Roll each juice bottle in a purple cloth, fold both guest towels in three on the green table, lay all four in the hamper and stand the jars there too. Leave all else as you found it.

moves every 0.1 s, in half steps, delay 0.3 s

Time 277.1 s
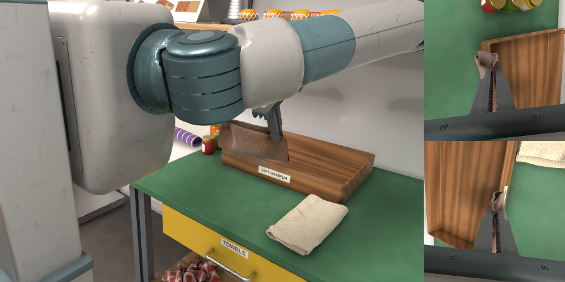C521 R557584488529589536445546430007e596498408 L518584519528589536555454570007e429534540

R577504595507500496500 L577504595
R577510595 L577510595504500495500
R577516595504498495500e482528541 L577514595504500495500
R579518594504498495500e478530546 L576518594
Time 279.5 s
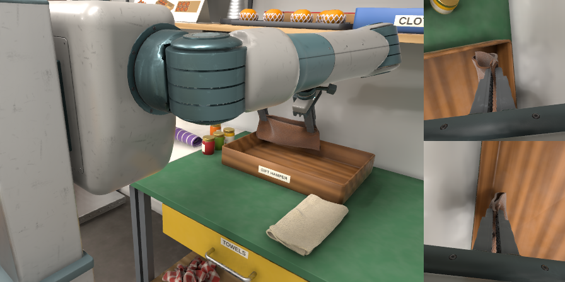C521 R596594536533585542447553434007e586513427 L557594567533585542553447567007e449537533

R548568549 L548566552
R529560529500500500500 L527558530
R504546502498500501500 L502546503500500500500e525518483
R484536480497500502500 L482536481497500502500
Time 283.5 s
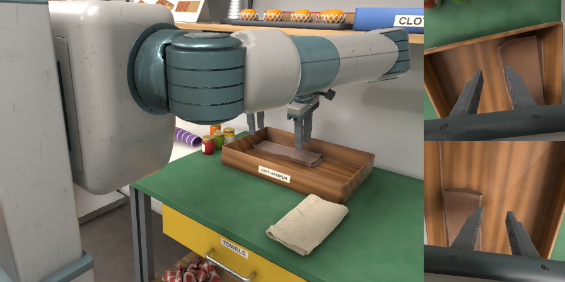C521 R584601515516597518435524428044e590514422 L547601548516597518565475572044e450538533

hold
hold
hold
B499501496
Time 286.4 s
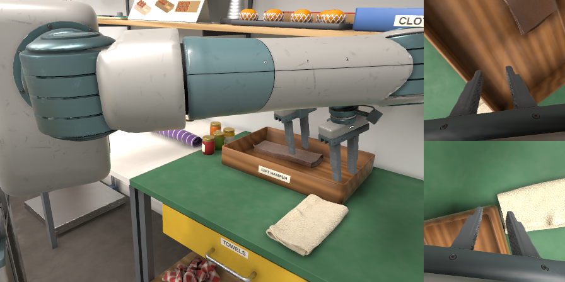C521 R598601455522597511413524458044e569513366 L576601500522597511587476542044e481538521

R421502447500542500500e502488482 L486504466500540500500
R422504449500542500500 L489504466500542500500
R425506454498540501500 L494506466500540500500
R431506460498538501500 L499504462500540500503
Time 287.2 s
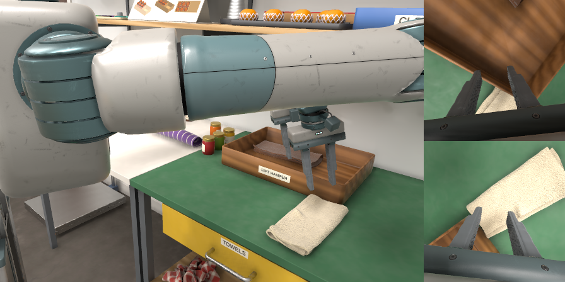C521 R576602441525597501403525497047e570510360 L574602490524597501597476503050e479540522

R437506468500536500500e500504510 L503504459500536500500e513500484
R439508467500536500500e500504510 L503506459499538498500e512502485
R439512471500538500500 L503510454499540498500e516500482
R440518473498540501500 L504516449500540500500e519510475
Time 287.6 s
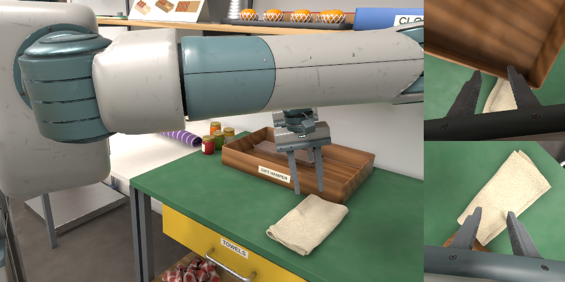C521 R567603436524597496404525515049e570511361 L575604485524597497596476485050e480541521

R440522476498542501500 L504520446500540500500e521514471
R441524477498542501500 L503524444500540500500e523514470
R441524477500542500500 L503524444500542500500e522516468
R444522478500538500500 L503522444500540500500e522518465
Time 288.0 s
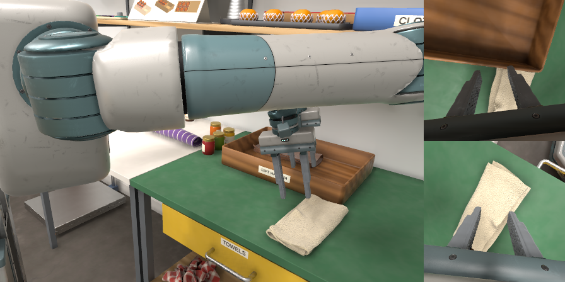C521 R558605432523597491410525535050e570512362 L576605478523597491590476465050e483541519

R460514484500528500500 L502516460500528500500e516512474
R477506491
L499502491499506498500
R494500499 L499498498
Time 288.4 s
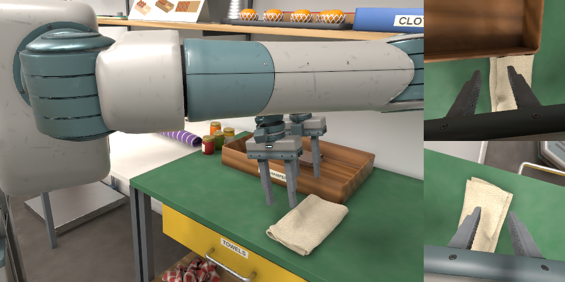C521 R549610428521597486420525555050e570516365 L577609469520597487580476445050e486543514

hold
L498498501500500500500
hold
hold
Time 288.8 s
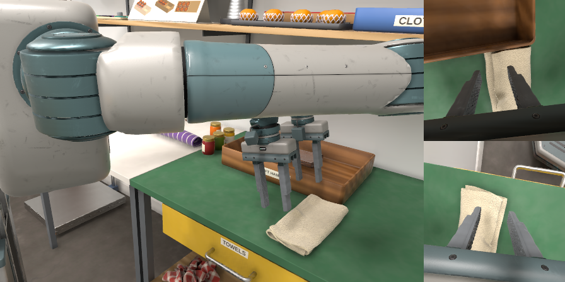C521 R546611427520597485424525560050e569517366 L577611466519597485576475440050e487544513

R497520499501500502500 L502518496501500502500
R498542501502500503500 L505540494502500503503
R500560500503500505500 L508558490503500505500
R501564502503500505500 L509562489505500504500
R498558501 L504558492
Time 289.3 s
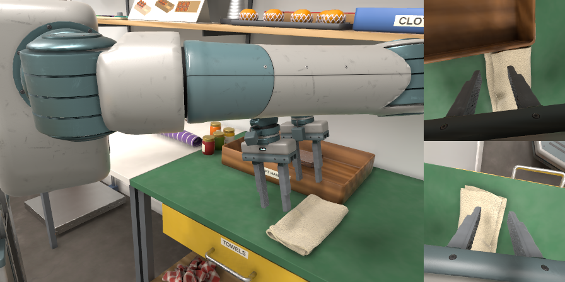C521 R546611427519597485424524560050e569517366 L577611466519597485576476440050e487544512

R498552501 L501552494
R497546499 L499546498
R497542499502500499500 L497542499
R497530499 L497530499
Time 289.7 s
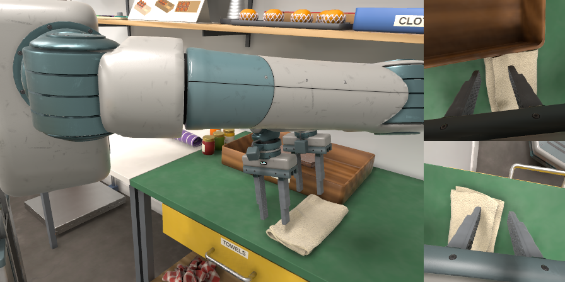C521 R547622427516598486423521560050e569526366 L579622465516598487577479439053e490549507

hold
hold
hold
R502504499499500498496 L501504497497500499494
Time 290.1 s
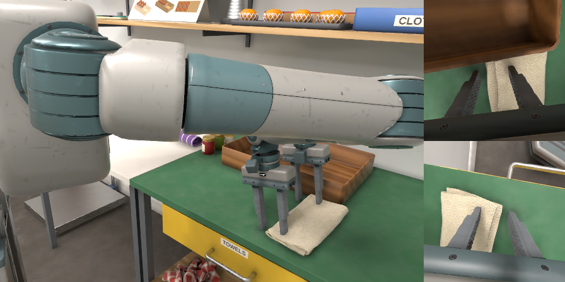C521 R546628427516598486423521560050e569530366 L579628465516598487577479440053e489552505

R505504497498500497493 L502504496496500498500
R505504494497500495500 L505504494497500495493
R507502493497500495493e498494511 L505502494497500495493
R509504492496500493500 L509502492496500493500
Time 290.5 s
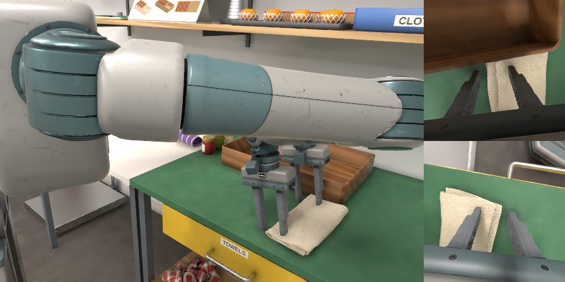C521 R546629427517598487423521560043e569530366 L579629465517598487577479440047e489553505

R509502492496500493493 L509500492496500493493
R510502490496500493500 L509500492496500493500
R509500492496500493493 L507500493496500493493
R509500492 L507500493496500493500
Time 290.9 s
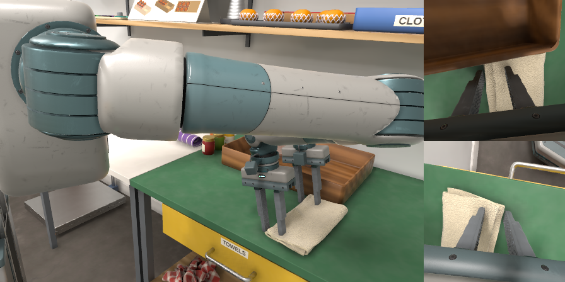C521 R547629427518597486423523560036e569529367 L580629464518597486576477440040e489553505

R507498493497500495493 L505498494496500493493
R509498492494500495500 L505498494
R507498493494500495494 L504498495497500495493
R507498493 L505496494495500496500
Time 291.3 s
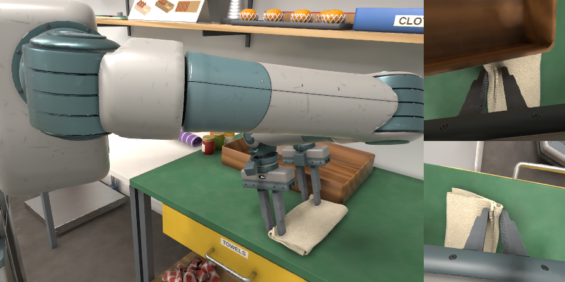C521 R548629426521596483424527559023e568529368 L581629463522596483576473440026e488554506

R507500493497500495494 L504496495495500496497
L504496495
R504504492498500497504
hold
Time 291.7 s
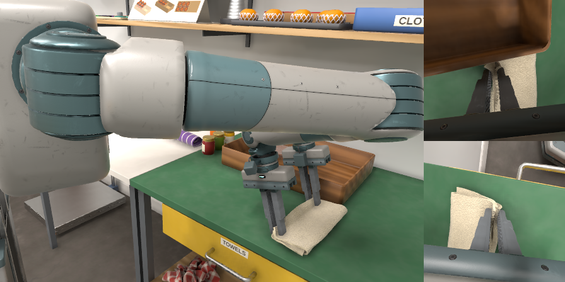C521 R549628425524595481425531559009e568528370 L582628462525595481575469441012e487555507

hold
R501500497499500498497
hold
R501500497
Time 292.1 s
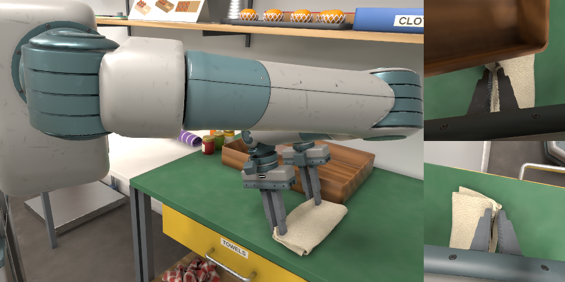C521 R550628425525595480425532558013e568528370 L583628462525595480574468442012e487555507

R499498498500500500500
hold
hold
R499500498
hold
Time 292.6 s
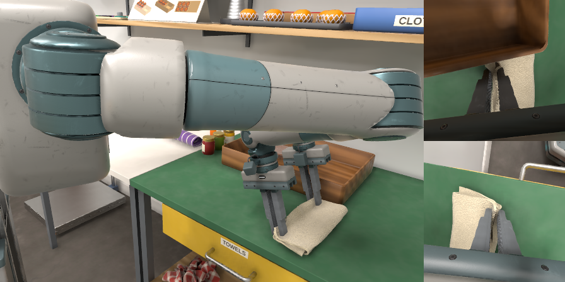C521 R550628425526594480426533558011e568528370 L583628462525595480574468442012e487555507

R499500498500500500496 L497498499500500500496
R499500498500500500504
R499500498500500500504 L499498498500500500496
hold
R499502498500500500504 L499500498500500500497
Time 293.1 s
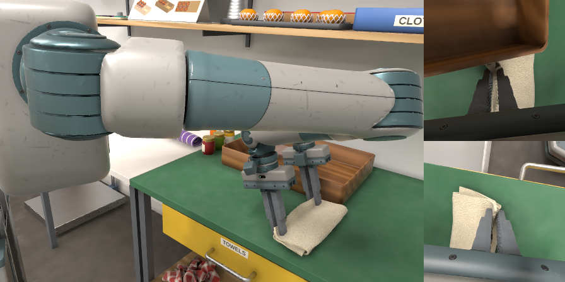C521 R550628425526595480426533558009e568528370 L583628462525595480574468442011e487555507

L497500499500500500497
L497500499500500500497
L497498499500500500497
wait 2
L500500500500500500497
L500500500500500500497
hold
L497498499500500500497
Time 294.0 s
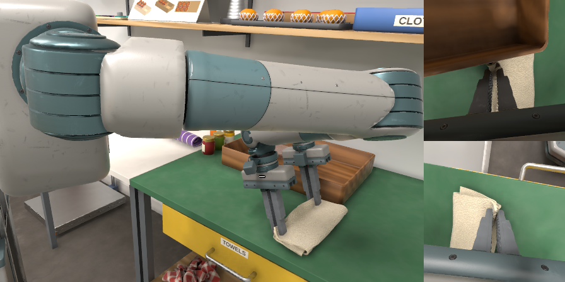C521 R550628425526594480426533558008e568528370 L583628462525595479575467442010e487555507

L497498499500500500497
L497498499500500500497
hold
R499496498500502500500 L499492498502504499497
R499482496500508500500 L498478497502510499497
R499462491502510499500 L499458491502512499497
R500438486 L501436487502510499497
R502418482500502500504 L500416483502504499497
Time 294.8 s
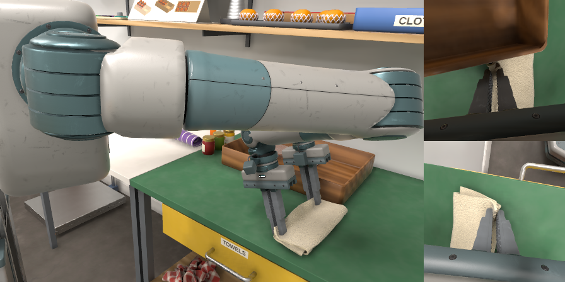C521 R550627425525594479426533559008e568528370 L583628462525594479574467441010e487555507

R506404477500496500500 L497404485502496499497
R506402477498488501500e508430466 L487400492500488500497e509470506
R505402479500476500500e504426463 L473400506500476500497e491452533
R503412486497468499500 L455412519500466500497
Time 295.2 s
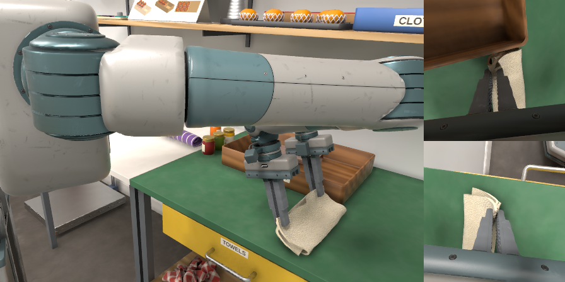C521 R551618422525595479428532561007e569523367 L583618460525595479571467438010e488551508

R499430496499464498500 L442430532500462500497
R493446504498462497500 L435448537497462499497
R492458510498462497500 L435458539497462499500
R492464513498462497500 L433466541499462498497
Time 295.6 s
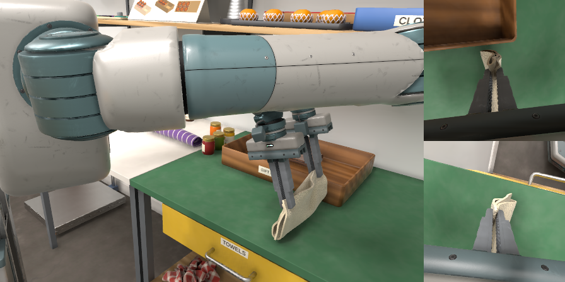C521 R552603419527595483421532552007e570512361 L579603461528595483579467448009e486544513

R493468514498460497500 L429470538499462498500
R492472517498460497500 L427472538499460498500
R491474518498460497500 L424474537498460497500
R493476522498458497500 L424476537499458498500
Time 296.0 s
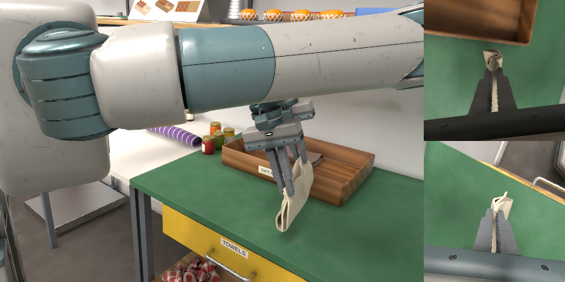C521 R551596421532594488412534534007e570506360 L569596467532594489588466466009e479541522

R494478523499458498500 L424480535499458498500
R497480524501456497500 L424480530499456498500
R498482526501456497500e498484494 L424482527499456498500
R498482526501456497500e497482495 L426482526501456497500
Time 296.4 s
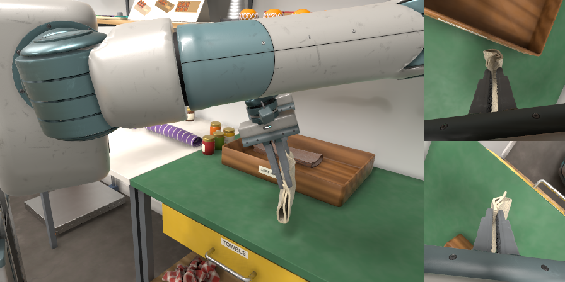C521 R550592425536593496407536510007e569502360 L555592474536593497593464489009e468541532

R497484528501458494500 L428484522501458497500
R497484531501460494500 L430486521501460494500
R495486532503462493500 L431486520501462494500
R495488532501462494500 L435488518502464496500
